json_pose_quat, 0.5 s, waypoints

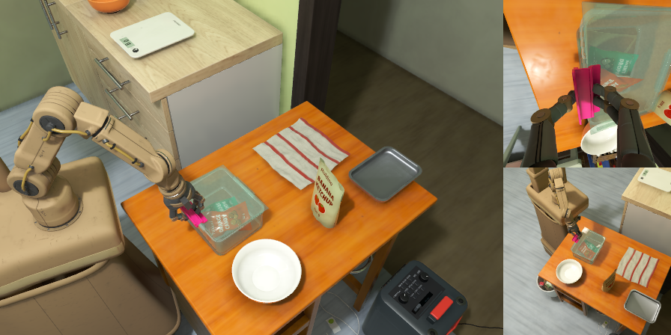R 368 -117 893, 21 8 -97, 93 28 23, 17, tips 0 -19 122, 10 13 123, -10 13 122. Camera 291 -746 1773, 24 61 -76, 93 -37 -1
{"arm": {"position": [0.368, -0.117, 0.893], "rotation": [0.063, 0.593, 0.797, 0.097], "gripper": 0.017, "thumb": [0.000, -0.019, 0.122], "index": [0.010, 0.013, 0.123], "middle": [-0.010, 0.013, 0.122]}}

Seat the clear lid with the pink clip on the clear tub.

{"arm": {"position": [0.364, -0.117, 0.878], "rotation": [0.060, 0.593, 0.798, 0.090], "gripper": 0.002, "thumb": [0.000, 0.008, 0.109], "index": [0.010, -0.009, 0.113], "middle": [-0.010, -0.004, 0.113]}}
